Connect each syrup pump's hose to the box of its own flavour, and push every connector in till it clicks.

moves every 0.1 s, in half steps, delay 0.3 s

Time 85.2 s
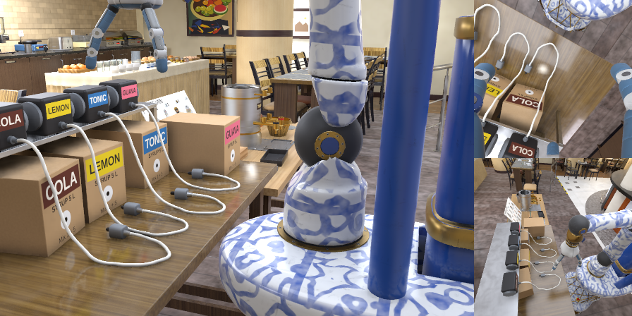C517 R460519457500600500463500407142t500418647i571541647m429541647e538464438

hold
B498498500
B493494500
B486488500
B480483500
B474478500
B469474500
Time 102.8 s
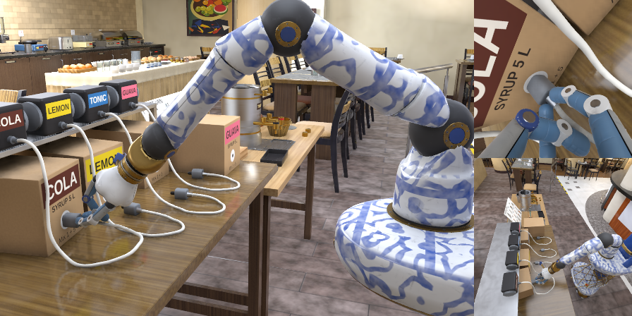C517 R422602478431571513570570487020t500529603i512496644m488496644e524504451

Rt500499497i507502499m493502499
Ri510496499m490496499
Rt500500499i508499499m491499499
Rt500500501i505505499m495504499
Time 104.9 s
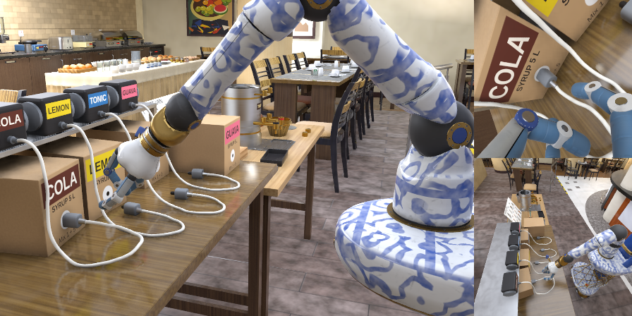C517 R439586479431571517568571483048t500529602i529517647m471517647e539487443

R526510593500512500500
R517520589500510500500
R500536575500508500500
R487548560500508500500
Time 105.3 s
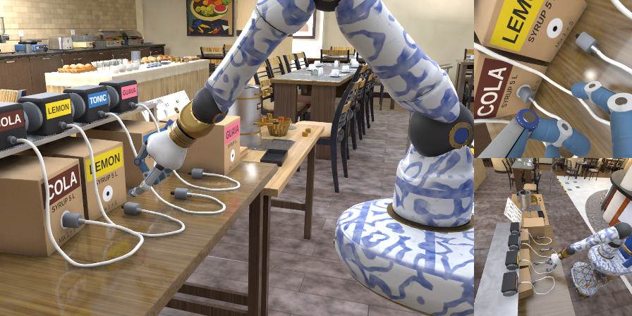C517 R450587499433571524567571476048t500529602i529517647m471517647e539486449

R482546537
R485534522
R492518511
hold
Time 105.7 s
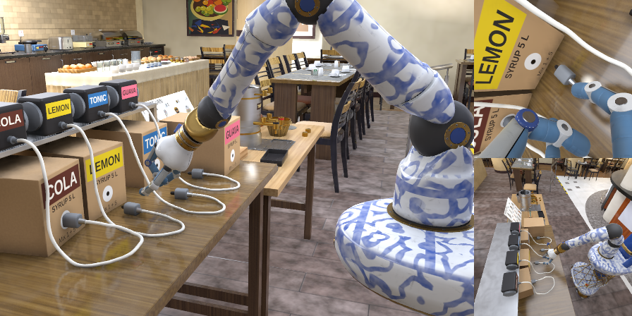C517 R448595512435571527566570473048t500529602i530517647m471517647e531494454

hold
hold
R481508506500502500500
R462520514500506500500
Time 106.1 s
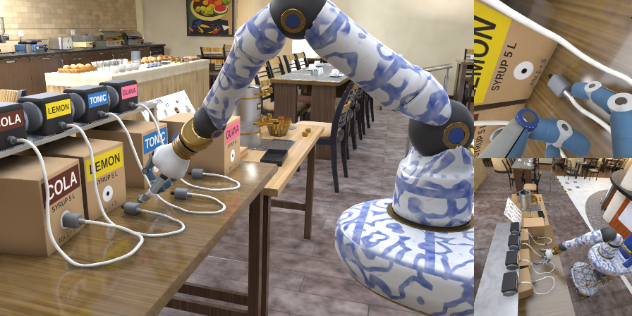C517 R448598514435571527565571473048t500529602i530517647m471517647e529497455

R457534517500506500500
R462542514500506500500
R476538511
R489532504
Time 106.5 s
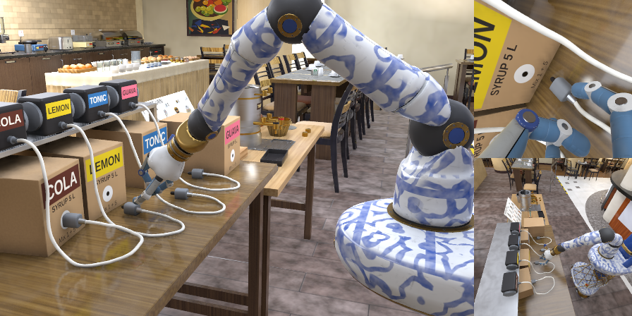C517 R442601516436571529565570471048t500529602i530517647m471517647e525502457

R496518502
hold
hold
hold
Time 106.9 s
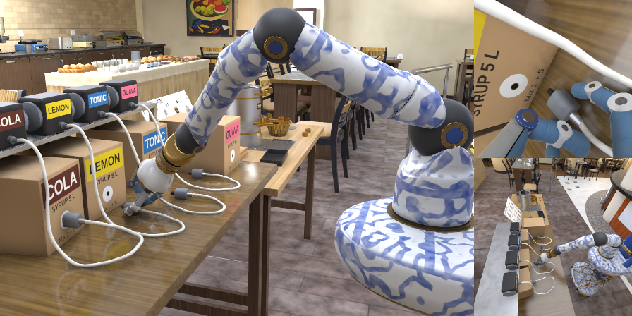C517 R438609517436571530564570470048t500529602i530517647m471517647e521509458

Ri492496500m508495500
Ri494497502m506497502
Ri494497502m506497502
Ri494497501m506497501
Ri492496500m508496500
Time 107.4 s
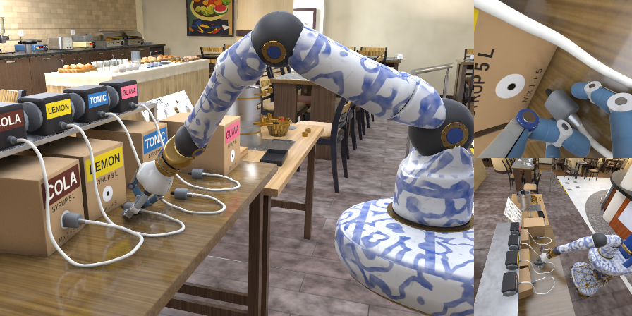C517 R438609518436571530564570470044t500529602i527515647m474515647e521509458

Ri491495499m509495499
Ri491495498m509495498
Ri490495497m511495497
Ri489496497
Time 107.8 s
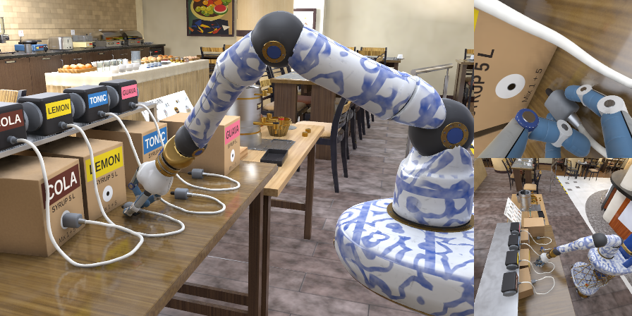C517 R438609518436571530564570470034t500529602i520511649m480511649e521509458

Ri490498497m511498497
Rm510499497
hold
R500496500
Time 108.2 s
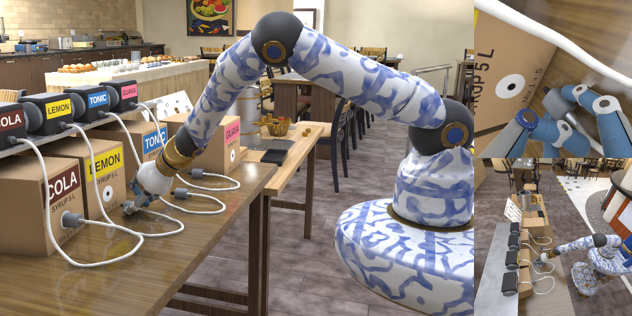C517 R438609518436571530564570470031t500529602i520509650m481508650e521509458

R499476498499496498500
R495456496498492496500
R484458493497492495500
R475470488497494495500e533472585
R480482493499496498500e522486561
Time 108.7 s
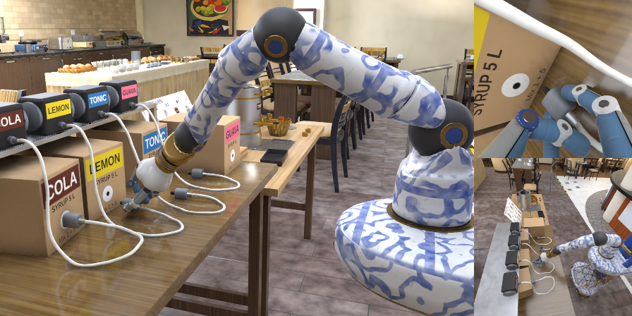C517 R437603517436572527567569472032t500529602i520509650m481508650e524505462

R492488498e509494525
Re501498506
Re501500502
hold
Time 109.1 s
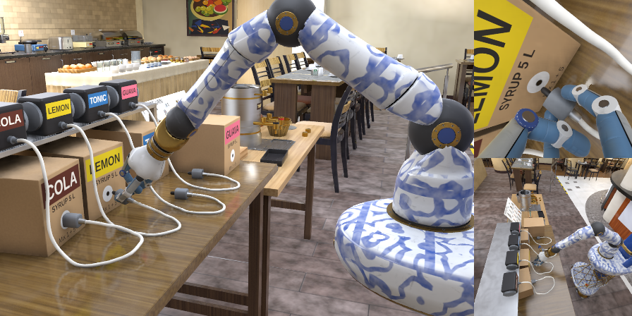C517 R433600515437573526568568473031t500529602i520509650m481508650e528501473

hold
hold
hold
R503502501
